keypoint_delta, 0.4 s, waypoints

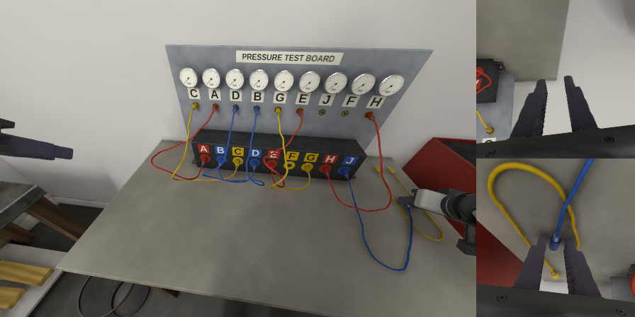R 575 469 299, 29 77 57, -89 0 45, 26. L -394 222 263, -4 77 64, -100 0 -6, 26. Base. Head -4 42. Camera 486, 0 67 74, 100 0 0

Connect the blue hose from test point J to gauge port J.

R500501500477500512523500488 L500500500 B500500500 E500500
